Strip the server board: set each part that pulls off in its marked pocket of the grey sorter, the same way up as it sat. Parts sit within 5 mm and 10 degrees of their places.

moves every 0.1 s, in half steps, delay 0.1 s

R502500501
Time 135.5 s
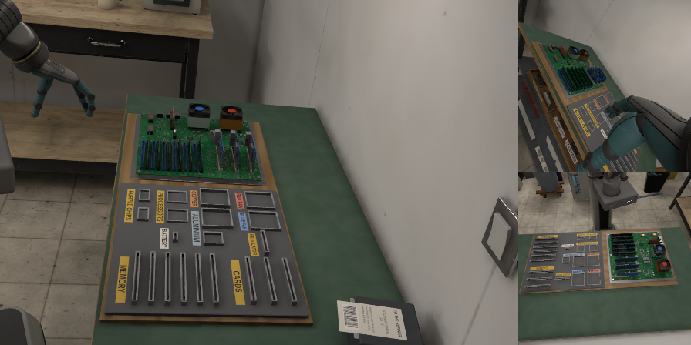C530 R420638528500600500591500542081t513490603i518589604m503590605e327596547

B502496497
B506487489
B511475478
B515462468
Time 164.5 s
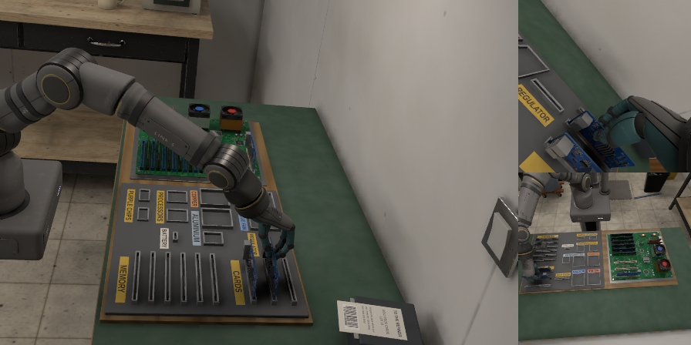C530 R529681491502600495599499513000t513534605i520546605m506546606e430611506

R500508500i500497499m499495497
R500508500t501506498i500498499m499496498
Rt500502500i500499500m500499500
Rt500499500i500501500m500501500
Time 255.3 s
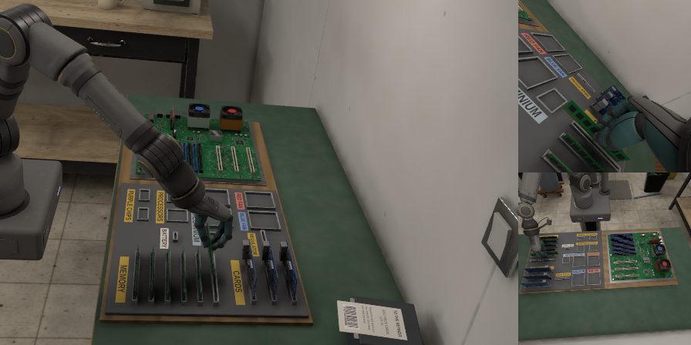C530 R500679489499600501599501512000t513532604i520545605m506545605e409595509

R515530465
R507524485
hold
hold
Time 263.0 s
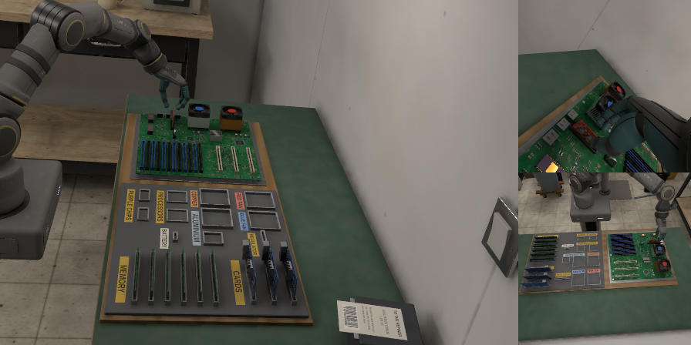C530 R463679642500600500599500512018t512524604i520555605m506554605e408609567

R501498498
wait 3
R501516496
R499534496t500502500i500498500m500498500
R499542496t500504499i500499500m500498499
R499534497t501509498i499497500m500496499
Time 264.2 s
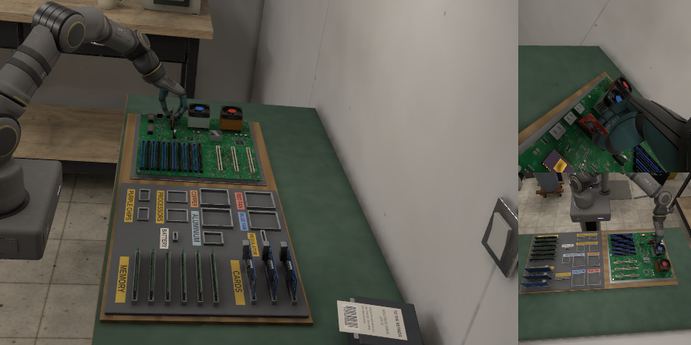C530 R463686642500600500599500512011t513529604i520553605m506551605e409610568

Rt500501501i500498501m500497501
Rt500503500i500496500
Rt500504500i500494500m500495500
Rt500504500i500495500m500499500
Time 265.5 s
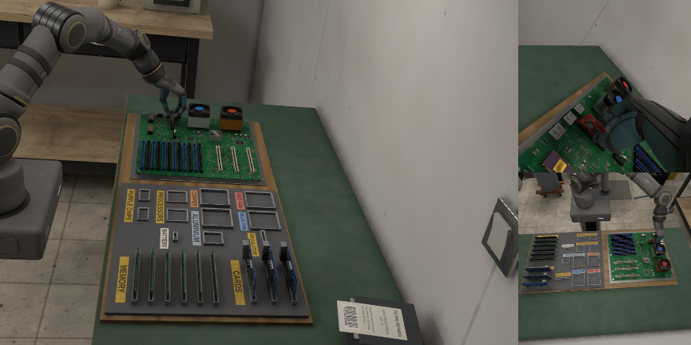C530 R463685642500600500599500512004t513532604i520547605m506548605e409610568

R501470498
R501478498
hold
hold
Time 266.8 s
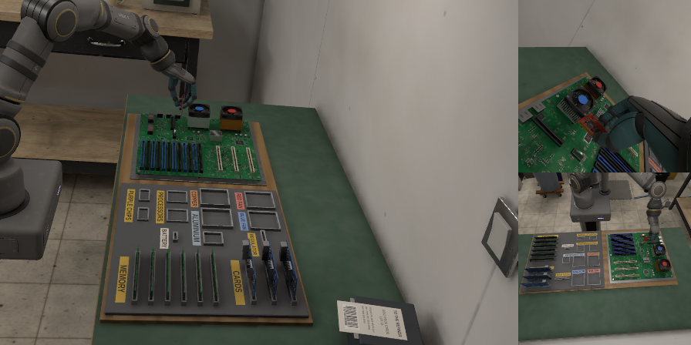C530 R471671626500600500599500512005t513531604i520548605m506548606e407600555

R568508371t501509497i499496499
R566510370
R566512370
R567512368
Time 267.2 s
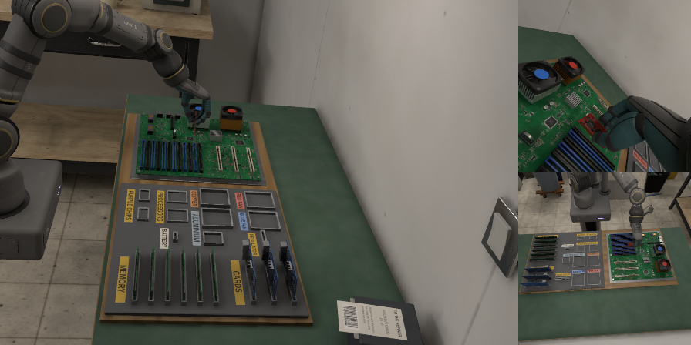C530 R481672605500600500599500512005t513531604i520548605m505548606e407595545

R567512368
R566512370
R568512371
R568512371
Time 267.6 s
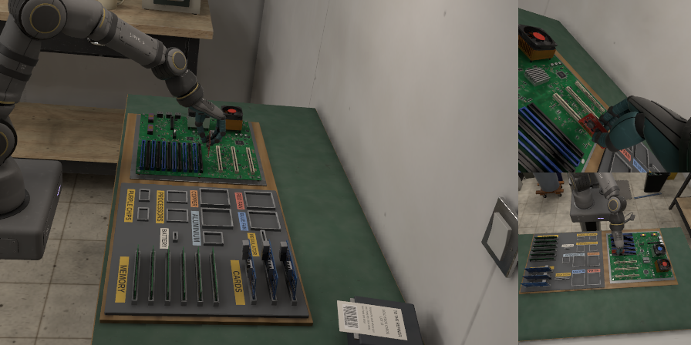C530 R492674584500600500599500512005t513531604i520548605m505548606e407594538

R569512369
R566510370
R566510370
R566512370
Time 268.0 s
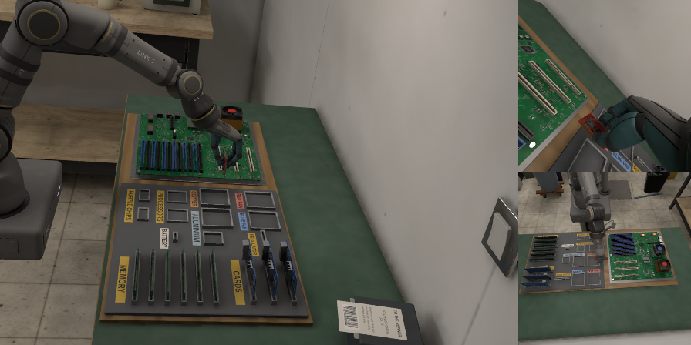C530 R503676563500600500599500512005t513531604i520548605m505548606e412594532

R567512368e546524435
R567512368
R566512370
R565512374
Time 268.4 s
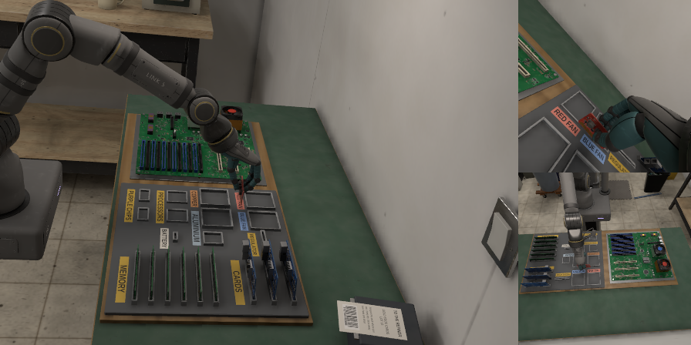C530 R513678541500600500599500512005t513531604i520548605m505547606e418598522

R560512385
R550512401
R538516428
R524518451t500508497
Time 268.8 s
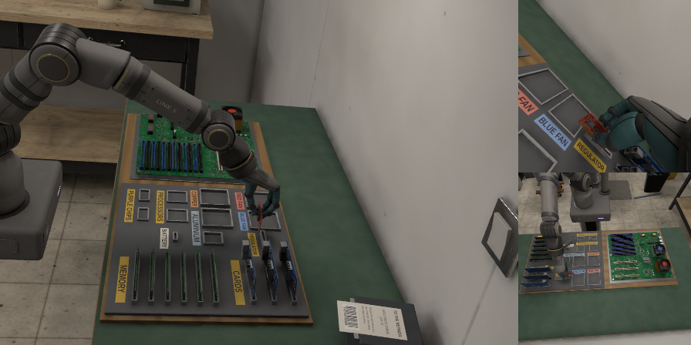C530 R523680522500600500599500512005t513531604i520548605m505547606e425604512

R513514473
hold
hold
hold
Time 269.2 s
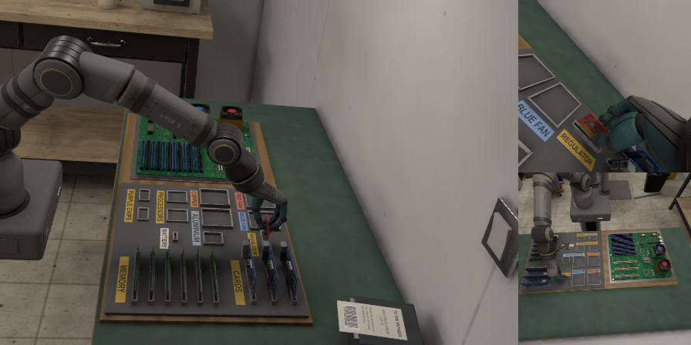C530 R526683515500600500599500512005t513531604i520548605m505547606e428607508

hold
hold
hold
R499500502
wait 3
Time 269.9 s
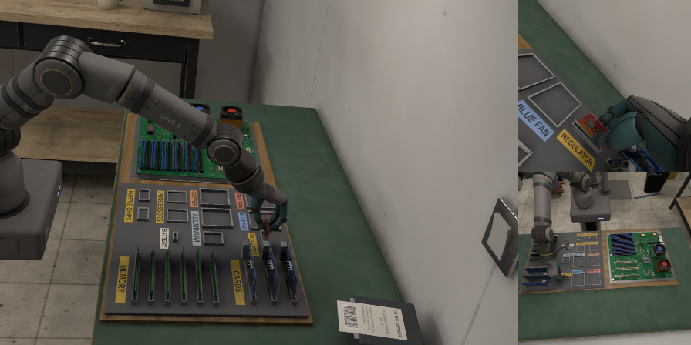C530 R526683516500600500599500512005t513531604i520548605m505547605e428607508

R500504500499496497500
R502508501497492497500
R500510500497492497500
R500510500
R500508500
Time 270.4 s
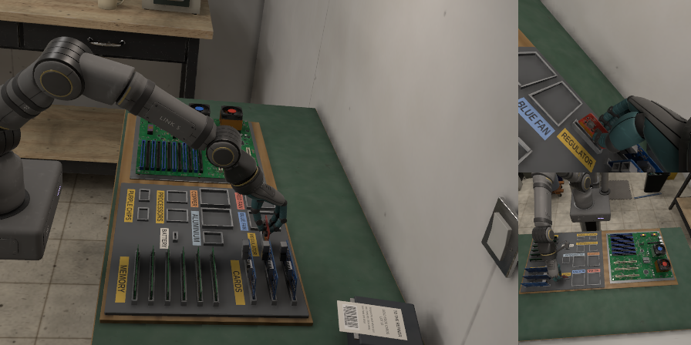C530 R526684516501600499599499515005t513531604i520548605m505547605e428608508

R500508500
R500506500
R500506500
hold
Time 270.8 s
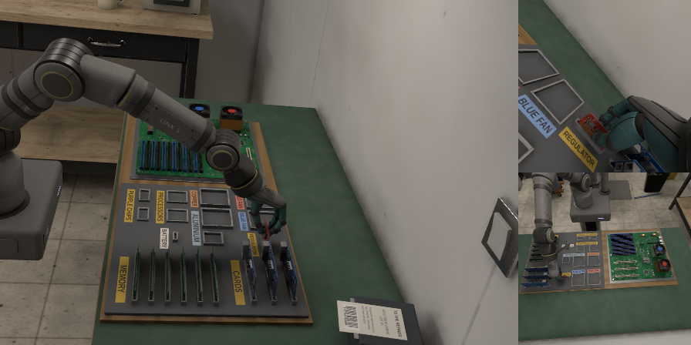C530 R526685516502600498599498516005t513531604i520548605m505547605e428608508

hold
hold
hold
R500502500
R500506500
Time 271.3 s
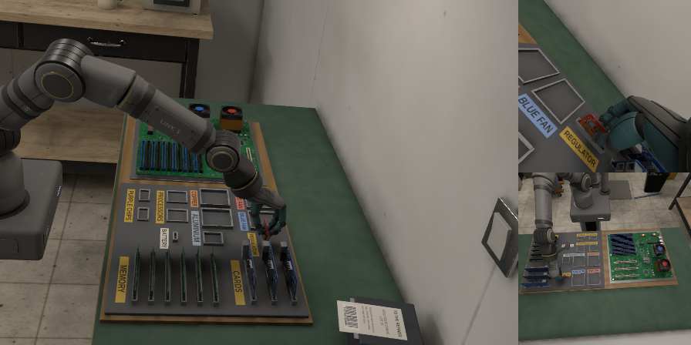C530 R526686516502600498599499516005t513531604i520548605m505547605e428608508

R500508500t499508497
R500508500t499506498i500497499m500497499
Rt500502500i500499500m500499500
Rt501500500i500501500m500501500
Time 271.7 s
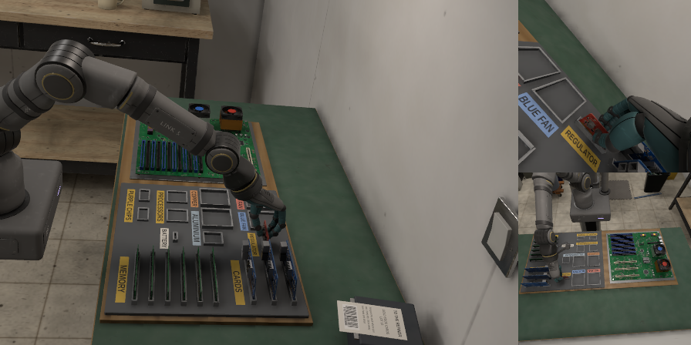C530 R526687516502600498599499516005t513530604i520548605m506548606e428609507

Rt500499500i500502500m500501500
Rt500498500i500502500m500502500
Rt500498500i500503500m500503500
Rt500495500i500505500m500506500
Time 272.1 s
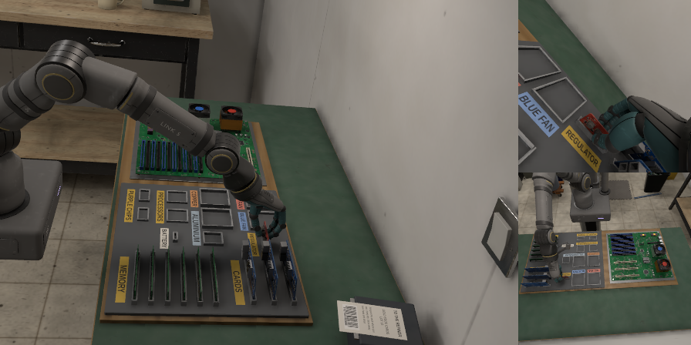C530 R526687516502600498599499516009t513528604i520550606m506549606e429609507

Rt500496500
hold
Rm500501499
hold
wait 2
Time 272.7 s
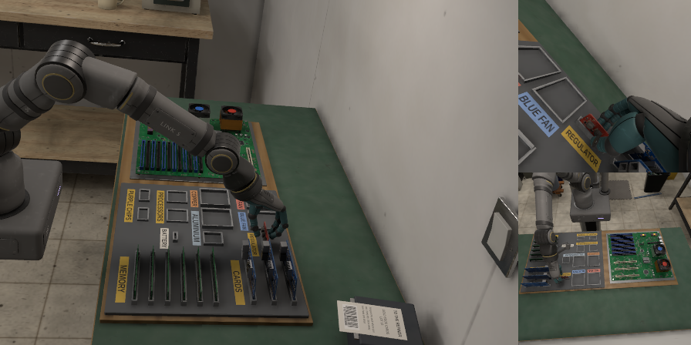C530 R526687516502600498599499516018t513524604i520555606m506555605e429609507

R500480500
R496462507t500503500i500497500m500498500
R481454532i500498500m500499500
R464460562t500507498i500496499m500497499
R448474592500502500500t500501500i500499500m499500500
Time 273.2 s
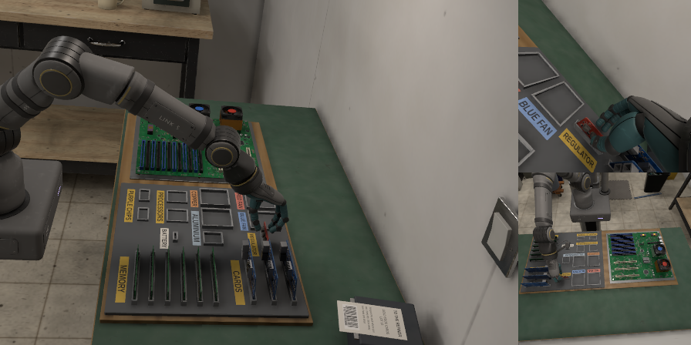C530 R526683517502600498599498515015t513526604i520553606m506554605e427607509

R438488608t500503499i500497499m500498499
R433496617t500498501i500500501m500499501
R430500621t500501500i500499500m500499500
R430500621501500503500t500505498i499497499m500498499
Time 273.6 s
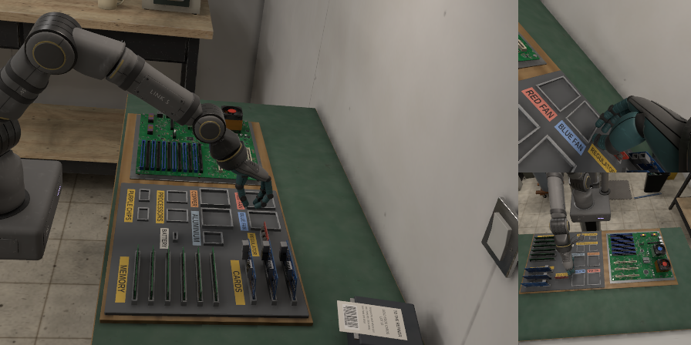C530 R517680534502600498599498515010t513529604i520551605m505552604e420599518

R430502621t500499500i500500499m500500501
R432502621501502503500i500501500m500500501
R432502621
R432502621t500498501
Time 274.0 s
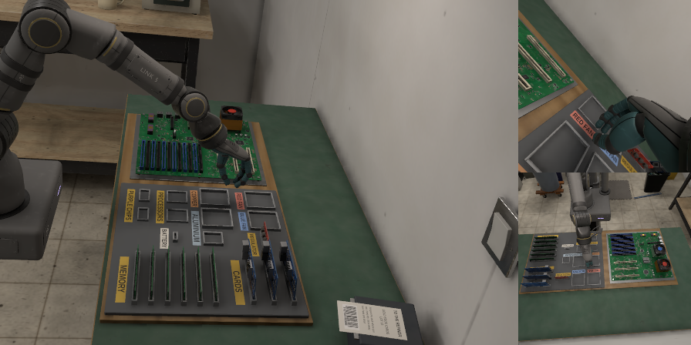C530 R505680554501600499599499514009t513529604i520550605m505552605e414595529

R430502621
R430502622
R432500623502502501500
R432502621
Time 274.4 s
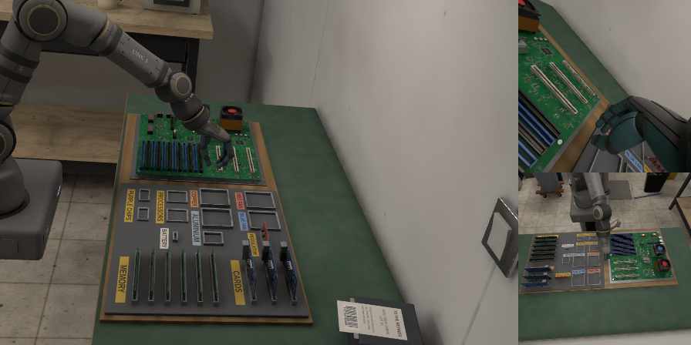C530 R494681574501600499599499514012t513527604i520551605m505551605e408594538

R432502621
R430502621
R430502621e497514541
R430502621501500503500
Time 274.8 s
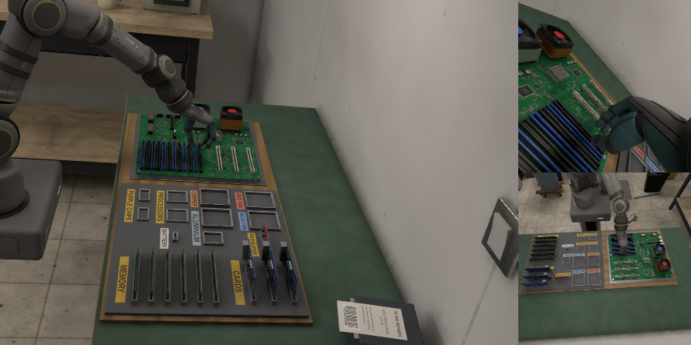C530 R485681592501600500599499513012t513527604i520551605m505551605e405595545

R433502617
R439502607501502503500
R448506591
R462510568
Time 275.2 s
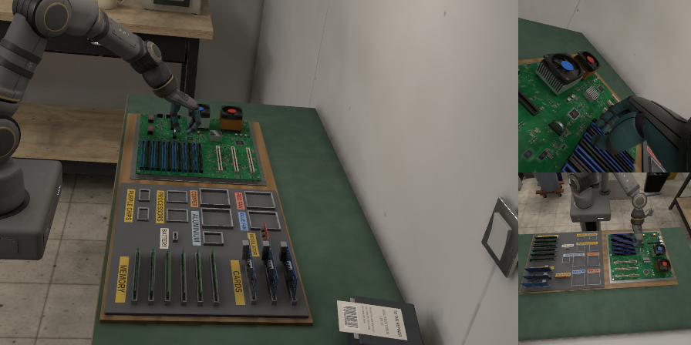C530 R473682614500600500599500512012t513527604i520551605m505551605e406598552

R473512544
R486510523
hold
hold
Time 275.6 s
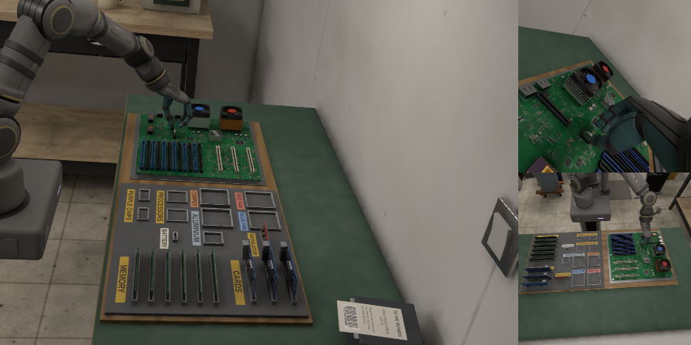C530 R467683624500600500599500512012t513527604i520551605m505551605e406601558

hold
R501500498
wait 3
R501498496
hold
hold
R503512497
R503524497
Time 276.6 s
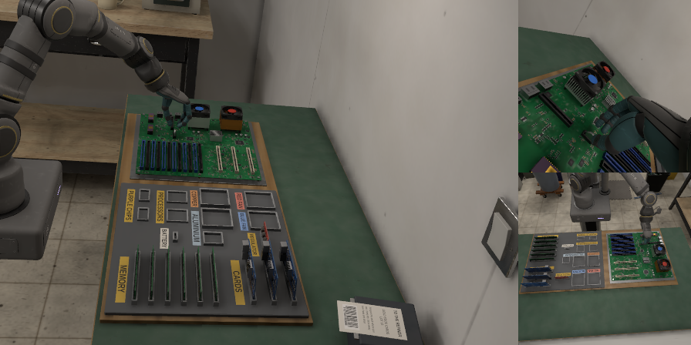C530 R467684624500600500599500512012t513527604i520551605m505551605e406601558

R503532497
R501528498
R501518498
hold
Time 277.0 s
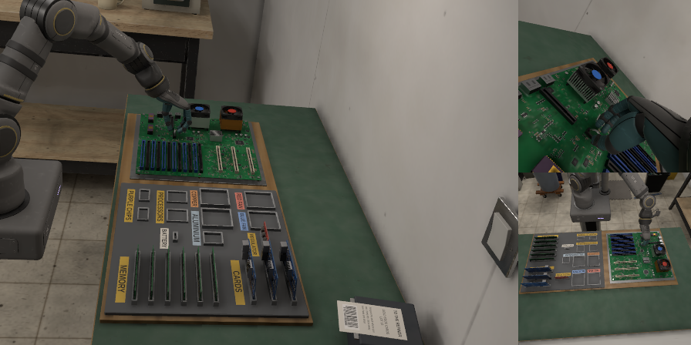C530 R467688624500600500599500512012t513527604i520551605m505551605e406602559

hold
Rt500503500i500498500m500497500
Rt500505500i500496500m500495500
Rt500505500i500496500m500495500
